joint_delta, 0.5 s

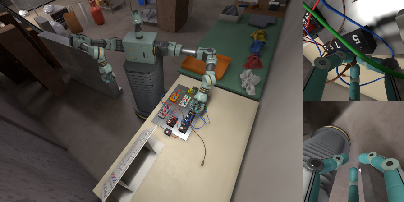R joints 126 30 -104 104 -92 106 -54, 436 -120 228, 0 0 -100, 0 -100 0, 23, tips 0 -19 146, 17 9 147, -17 10 147. L joints 79 88 -78 93 -97 66 144, 494 543 82, 56 -21 -80, -76 26 -59, 9, tips 0 15 146, 12 -1 145, -10 -3 144. Torso joints 264. Base. Camera 1060 469 947, -55 -24 -80, -27 96 -10

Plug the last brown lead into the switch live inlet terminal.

R500501500500500500500501t500500500i500500500m500500500 L475492498405680511215491t500500500i485501492m515502492 B500500500
